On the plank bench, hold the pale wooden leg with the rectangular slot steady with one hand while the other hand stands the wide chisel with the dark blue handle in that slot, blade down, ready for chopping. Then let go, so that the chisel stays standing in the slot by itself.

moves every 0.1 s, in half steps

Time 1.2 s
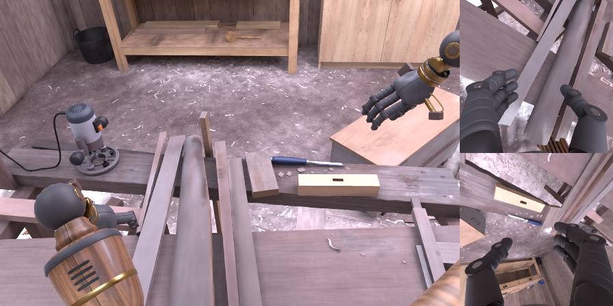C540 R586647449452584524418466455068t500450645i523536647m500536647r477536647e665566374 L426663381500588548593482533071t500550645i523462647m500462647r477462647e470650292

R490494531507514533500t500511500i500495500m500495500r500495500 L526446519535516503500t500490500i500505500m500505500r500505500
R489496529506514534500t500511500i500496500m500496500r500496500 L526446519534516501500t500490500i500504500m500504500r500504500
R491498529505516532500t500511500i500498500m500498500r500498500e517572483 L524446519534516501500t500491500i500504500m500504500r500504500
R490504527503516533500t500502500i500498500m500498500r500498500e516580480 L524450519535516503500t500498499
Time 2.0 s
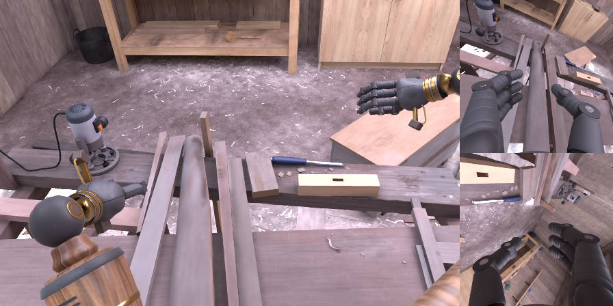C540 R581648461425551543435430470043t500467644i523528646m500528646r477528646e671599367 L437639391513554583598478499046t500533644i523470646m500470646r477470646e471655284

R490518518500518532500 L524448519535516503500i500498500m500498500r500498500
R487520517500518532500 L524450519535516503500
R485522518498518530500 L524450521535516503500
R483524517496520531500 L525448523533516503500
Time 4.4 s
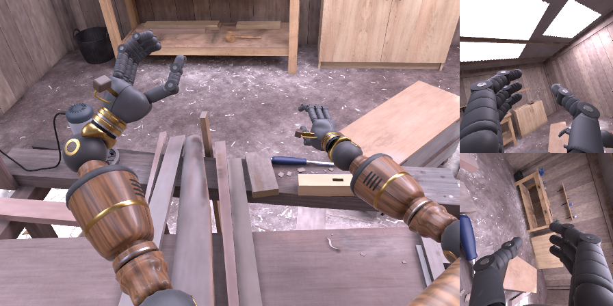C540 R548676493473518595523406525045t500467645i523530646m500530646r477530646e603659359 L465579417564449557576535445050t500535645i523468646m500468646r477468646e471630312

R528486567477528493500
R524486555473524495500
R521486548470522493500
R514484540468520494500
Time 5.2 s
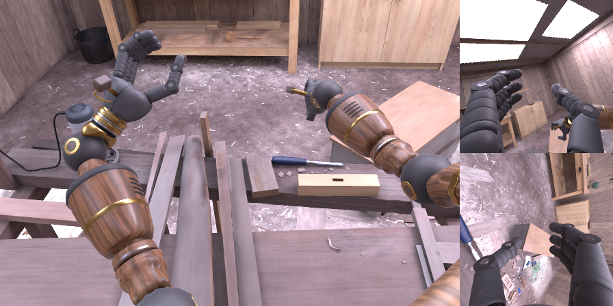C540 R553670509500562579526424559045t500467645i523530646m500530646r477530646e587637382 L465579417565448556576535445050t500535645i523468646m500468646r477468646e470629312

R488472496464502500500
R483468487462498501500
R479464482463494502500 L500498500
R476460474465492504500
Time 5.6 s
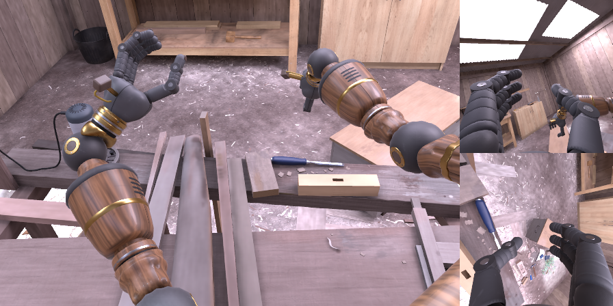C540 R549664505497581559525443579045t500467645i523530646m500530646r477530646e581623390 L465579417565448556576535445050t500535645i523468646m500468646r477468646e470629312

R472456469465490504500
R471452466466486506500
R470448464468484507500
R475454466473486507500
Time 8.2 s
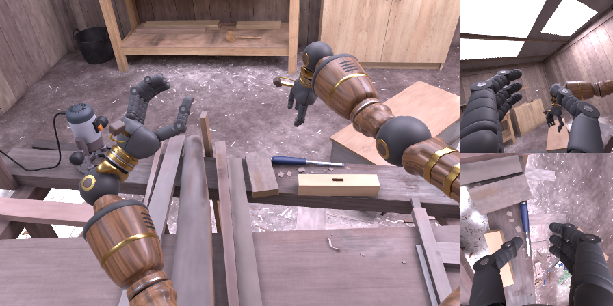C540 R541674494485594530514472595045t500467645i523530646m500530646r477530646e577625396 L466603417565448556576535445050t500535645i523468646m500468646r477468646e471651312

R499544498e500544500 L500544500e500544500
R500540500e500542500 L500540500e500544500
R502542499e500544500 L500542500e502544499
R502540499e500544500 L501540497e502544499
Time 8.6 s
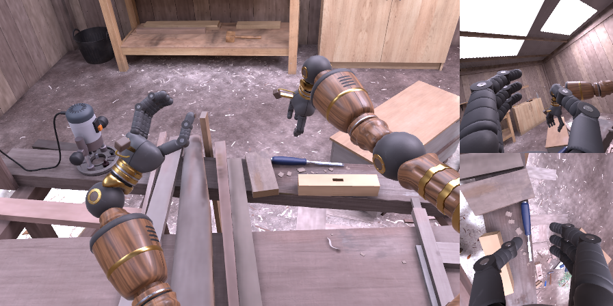C540 R541684494485594530514472595045t500467645i523530646m500530646r477530646e577635396 L465613417565448556576535445050t500535645i523468646m500468646r477468646e471661312

R502540499e500542500 L501540497e502544499
R500538500e500540500 L500538500e500542500
R499542498e500544500 L500542500e500544500
R499544498e500544500 L500544500e502544499
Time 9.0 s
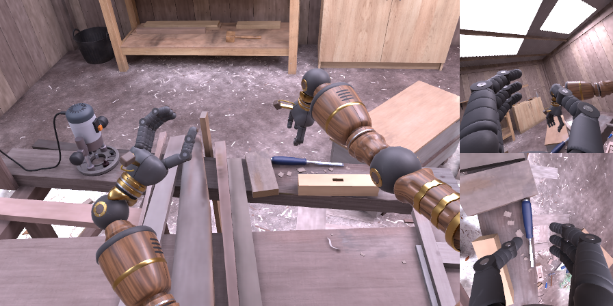C540 R541693494485594530514472595045t500467645i523530646m500530646r477530646e577645396 L465622417565448556576535445050t500535645i523468646m500468646r477468646e471671312

R500544500e500542500 L500542500e502544499
R500542500e500542500 L499542498e502544499
R499542498e500544500 L501542497e502544499
R499538498e500542500 L500540500e502542499
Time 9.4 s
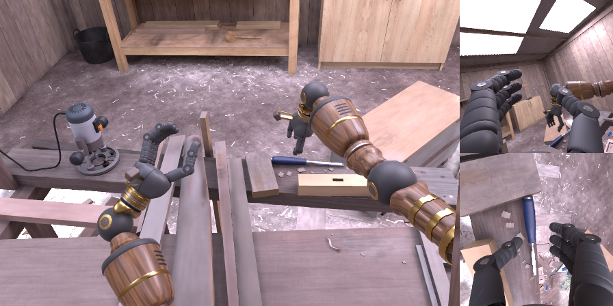C540 R540703494485594530514472595045t500467645i523530646m500530646r477530646e577654396 L465632417565448556576535445050t500535645i523468646m500468646r477468646e471680312

R502534499e500540500 L500534500e501542502
R502528499e501538502 L500528500e501540502
R500518500e500526500 L502518499e500528500
R500508500 L501508497
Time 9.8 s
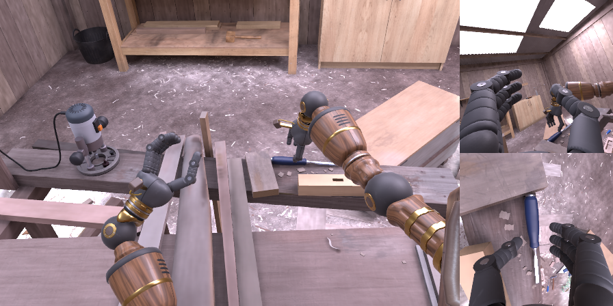C540 R541709494485594529514472595045t500467645i523530646m500530646r477530646e577662396 L465638417565448556576535445050t500535645i523468646m500468646r477468646e470688312

hold
R501500497
hold
hold
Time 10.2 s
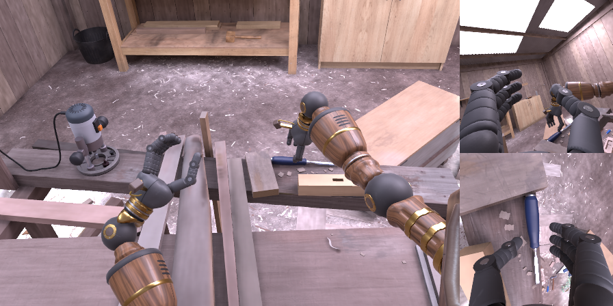C540 R541709494485594530514472595045t500467645i523530646m500530646r477530646e577663396 L466638417565448556576536445050t500535645i523468646m500468646r477468646e470688312

R500502500
R501508502501500504500t500502500
R500516506500500506500t500506499i500498500m500498500r500498500
R500526506500498506500t500502500i500499500m500499500r500499500
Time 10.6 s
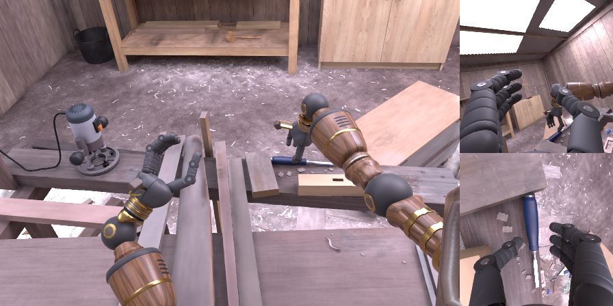C540 R540712495483594530515473595044t500469644i523530646m500530646r477530646e577662397 L465639417565448556576535445050t500535645i523468646m500468646r477468646e470688312

R501526502502498506500t500505499i500497500m500497500r500497500 L503498497
R504524501501500504500t500499501i500500501m500500501r500500501
R507524502
R504522501i500501500m500501500r500501500
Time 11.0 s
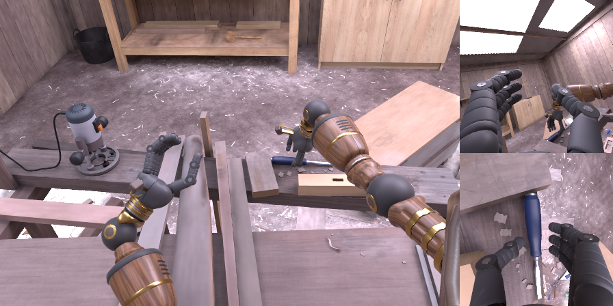C540 R541717495480593530515473595041t500470645i523529647m500529647r477529647e578663396 L466639416565448556576535445050t500535645i523468646m500468646r477468646e471688312

R500518500
R496510501t500499500
R498506501t500505500i500496500m500496500r500496500
Ri500495500m500495500r500495500
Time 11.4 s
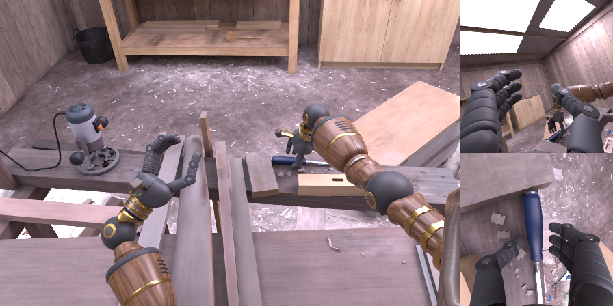C540 R540720496480593530515473595041t500470645i523529646m500529646r477529646e577661397 L465638417565448556576536445050t500535645i523468646m500468646r477468646e470688312

R502506499t500505500
R503506497t500505500i500495500m500495500r500495500
R505504496t500505500i500495500m500495500r500495500 L503496497
R497504499t500504500i500495500m500495500r500495500 L497498499
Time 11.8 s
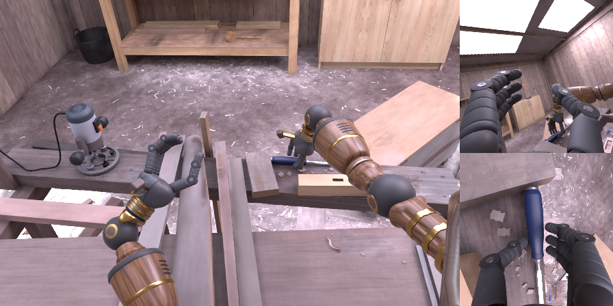C540 R542720495480593530515473595028t500477645i523522646m500522646r477522646e579663396 L467638417565448556576536445050t500535645i523468646m500468646r477468646e471689312

R492502503t500504500i500495500m500495500r500495500 L494502500
R492502503t500499500i500495500m500500501r500495500 L494502500
Ri500495500m500501500r500501500
R497502499t500505499i500499499m500497499r500498499
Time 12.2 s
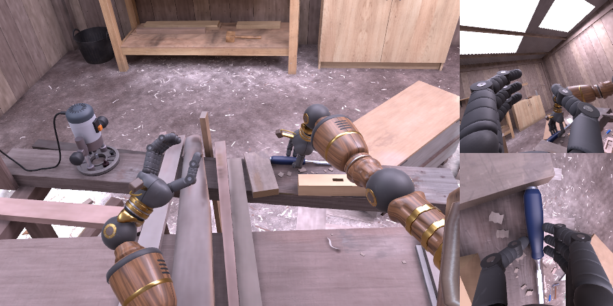C540 R540720496480593530515473595026t500478645i523518647m500521647r477519647e577659397 L465639417565448556576535445050t500535645i523468646m500468646r477468646e470688312

Rt500514496i500495498m500492498r500494498 L501498497
Rt500509498i500497499m500495499r500495499 L502498499
R504502501i500495499m500494499 L504500505
R504502501t500508497i500494498m500494498r500495498 L505500507
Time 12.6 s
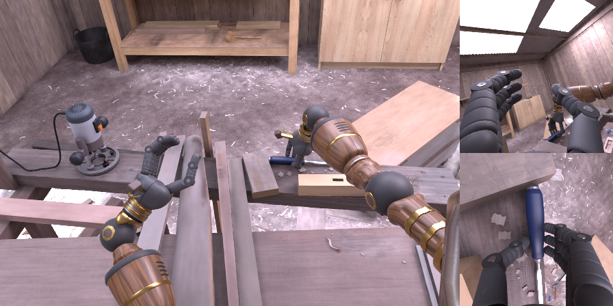C540 R540721496480593530515473595023t500480645i523519647m500520647r477519647e577662396 L465639416565448556576535445050t500535645i523468646m500468646r477468646e470688312

R504502501t500510497m500493498
R504500501t500511496i500493498m500492498r500493498
R502494499 L502500499
R500486500t500513496i500493498
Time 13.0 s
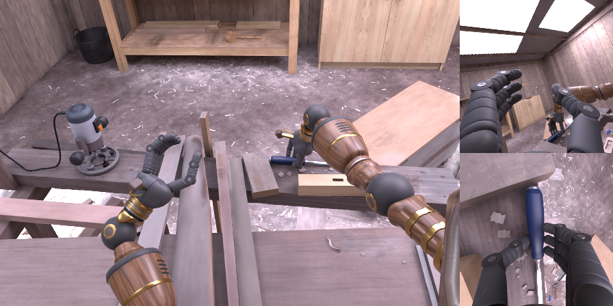C540 R541720496480593530515473595022t500480645i523518646m500520647r477518646e578663396 L465638417565448556576535445050t500535645i523468646m500468646r477468646e470688312

R499470498
R499456496t500514495i500494498m500491497r500493498
R499450492t500510496i500495499m500493498r500493498 L497498497
R500448489t500507497i500495499m500495499r500495499
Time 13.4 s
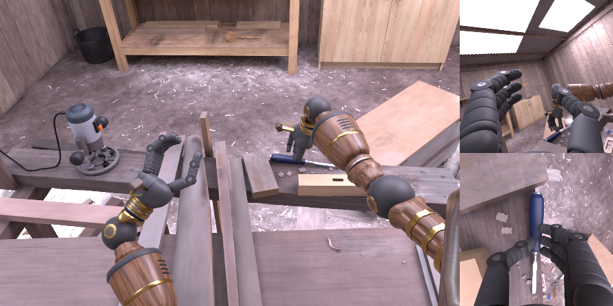C540 R540712495480593530515472595001t500492640i523511644m500511645r477512645e579665396 L465638417565448556576535445050t500535645i523468646m500468646r477468646e470688312

R501460491t500494504i500502502m500501502r500501502
R501480496t500495505i500500502m500500502r500500502 L502500499
R499494498i500500502m500499502r500499502
R499498498t500500502i500497501m500496501r500497501
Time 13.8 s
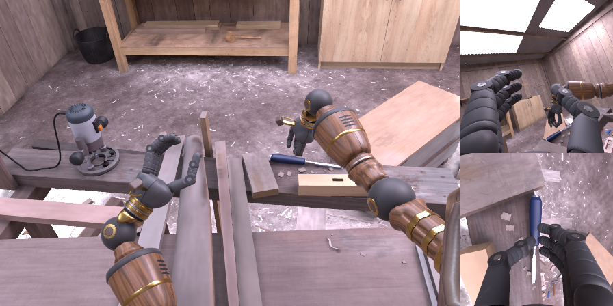C540 R540707494480593530515472595004t500489644i523511646m500511646r477511646e579666396 L465639417565448556576535445050t500535645i523468646m500468646r477468646e470688312

R501500497t500503501i500496500m500495500r500496500
Rt500504501i500495500m500494500r500495500 L503496497
R500498500t500504500i500495500r500495500
R496498499t500508496i500496498m500495498r500495498
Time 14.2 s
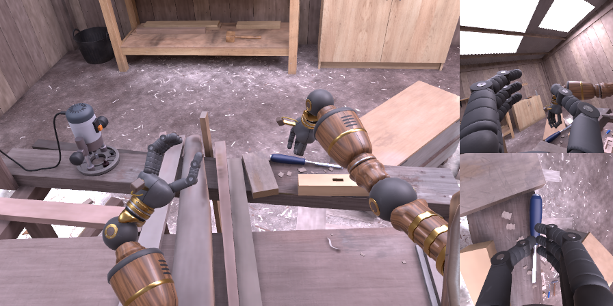C540 R541707494480593530515473595000t500491645i523506647m500507647r477506647e579666396 L466638417565448556576536445050t500535645i523468646m500468646r477468646e471688312

Rt500512495i500494498m500492497r500494498 L496500499
Rt500505498i500499499m500495498r500499499
R502498499t500502500i500501501m500496499
Rt500501499r500502501
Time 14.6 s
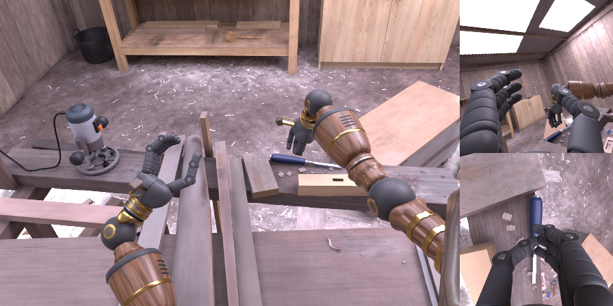C540 R540707494480593530514473595000t500493645i523503645m500507648r477502645e579666396 L465638417565448556576536445050t500535645i523468646m500468646r477468646e470688312

Rm500496498
hold
hold
L502498499
hold
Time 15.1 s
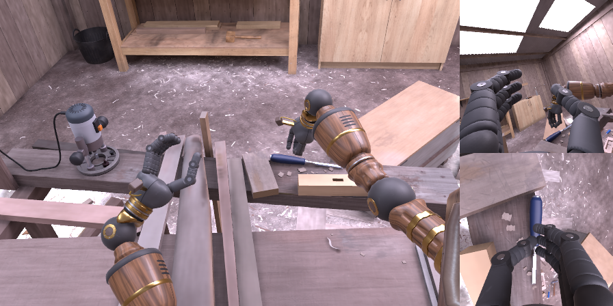C540 R541707494480593530515473595000t500493644i523504646m500507647r477504646e579666396 L465638417565448556576535445050t500535645i523468646m500468646r477468646e470688312

hold
R500500500501500502500t500500499i500502500m500499499r500502500
R500500500500500506500t500490500i500511501m500509500r500511501
R503502501500500513500t500482500i500515500m500520500r500521501 L499498498
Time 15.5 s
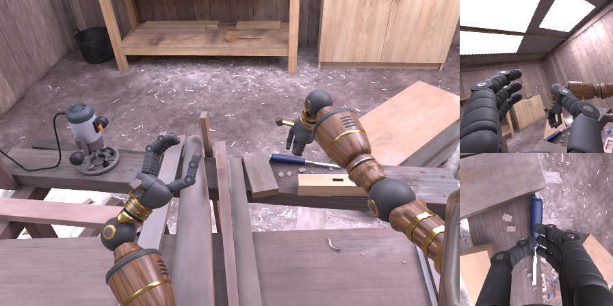C540 R540707494478593530515473595000t500491644i523507646m500508647r477506646e580667396 L465638416565448556576535445050t500535645i523468646m500468646r477468646e470688312

R508506504500500517500t500478500i500518500m500516499r500518500 L503500501
R508508506500500523500t500483500i500517500m500515499r500516500 L503500501
R506508506501498527500
R506508504501498527500t500496500m500505500
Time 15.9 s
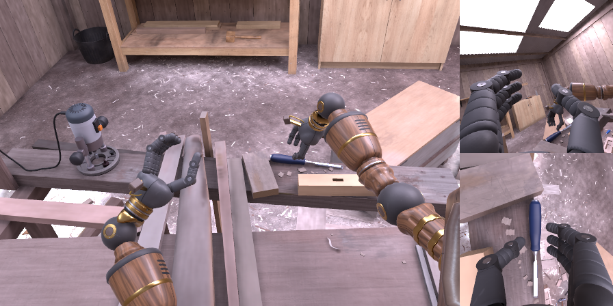C540 R541709495463588530519476595039t500471645i523526646m500527646r477526647e586671396 L465638417565448556576535445050t500535645i523468646m500468646r477468646e470688312

R504508505500498525500
R504510505498498526500
R502510506499500528500
R502508506500500525500
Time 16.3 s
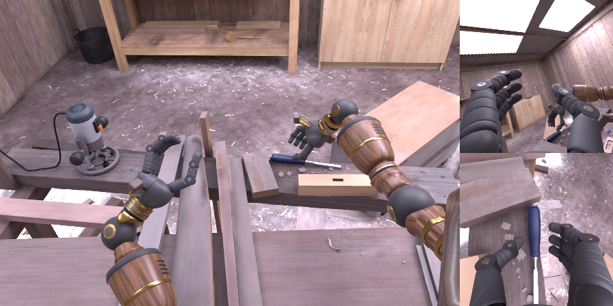C540 R541710496446579529522480595041t500470645i523529647m500529646r477528647e592674396 L465638417565448556576535445050t500535645i523468646m500468646r477468646e470688312

R503508503501500521500 L500498500
R503504501501500515500
R503502501501500508500
R504500499
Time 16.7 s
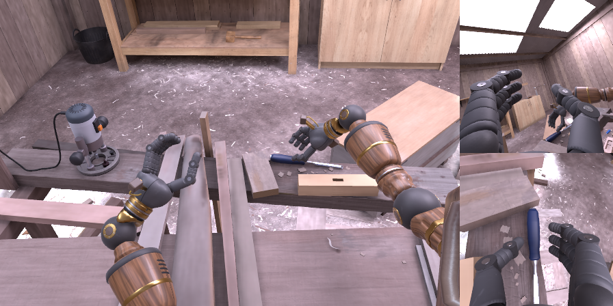C540 R542712497438572529525482595041t500470645i523529647m500529646r477529647e596675395 L465639417565448556576535445050t500535645i523468646m500468646r477468646e470688312

R501498497
L500500500
R494500502 L498502501
R496498501 L497500499
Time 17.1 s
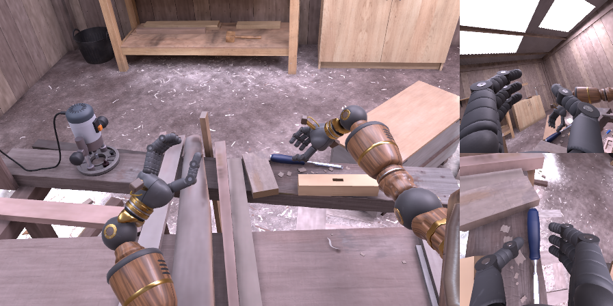C540 R542712497437572529524482595041t500470645i523529647m500529646r477529647e595675395 L465639417565448556576535445050t500535645i523468646m500468646r477468646e470688312

hold
hold
hold
R506500498
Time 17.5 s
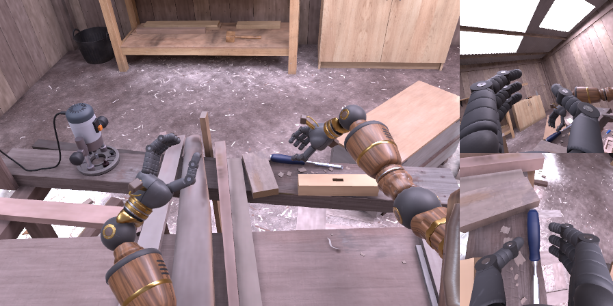C540 R542712497437572529524482595041t500470645i523529647m500529646r477529647e595675396 L465638417565448556576536445050t500535645i523468646m500468646r477468646e470688312

R508500497
hold
hold
R499498498
